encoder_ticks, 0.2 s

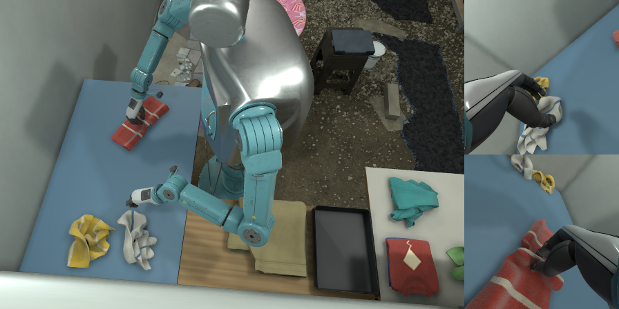R joints 35 46 -76 82 48 -20 6, 415 -222 28, 0 0 -100, 76 65 0, 4, tips 15 29 125, 21 47 125, 8 49 126. L joints 4 37 -35 115 1 -55 43, 416 197 143, 17 -2 -99, -98 14 -17, 48, tips 15 -15 125, 21 -78 126, 4 -78 126. Torso joints 438. Base. Camera 190 540 1213, -11 -39 -92, -97 24 2
2443,2570,1183,2984,2591,1816,2111,4,15,29,125,21,47,125,8,49,126,2094,2466,1652,3359,2056,1419,2534,48,15,-15,125,21,-78,126,4,-78,126,438,0,0,2048

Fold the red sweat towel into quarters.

2441,2599,1200,3038,2580,1793,2129,0,19,63,111,18,28,115,5,38,120,2094,2466,1652,3359,2056,1419,2534,48,15,-15,125,21,-78,126,4,-78,126,438,0,0,2048
